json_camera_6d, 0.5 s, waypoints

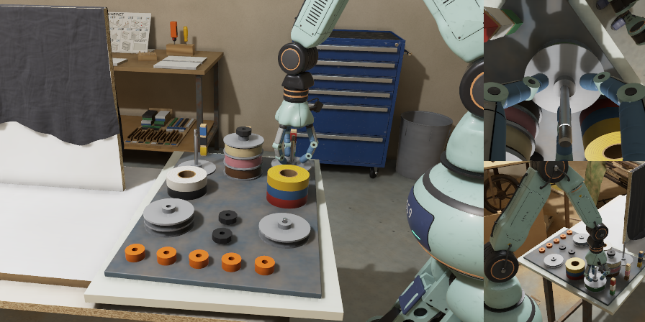R 128 -13 1100, -1 92 40, 20 40 -90, 42, tips 0 -29 146, 25 14 147, -25 14 147. Base. Camera 554, 2 -91 -41
{"arm": {"position": [0.128, -0.013, 1.100], "rotation": [0.980, -0.067, 0.185, 0.196, 0.397, -0.896], "gripper": 0.042, "thumb": [0.000, -0.029, 0.146], "index": [0.025, 0.014, 0.147], "middle": [-0.025, 0.014, 0.147]}, "base": [0.000, 0.000, 0.000]}

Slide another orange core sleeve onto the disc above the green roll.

{"arm": {"position": [0.126, -0.087, 1.052], "rotation": [0.980, -0.067, 0.185, 0.196, 0.397, -0.896], "gripper": 0.043, "thumb": [0.000, -0.030, 0.146], "index": [0.026, 0.015, 0.147], "middle": [-0.026, 0.015, 0.147]}, "base": [0.000, 0.000, 0.000]}
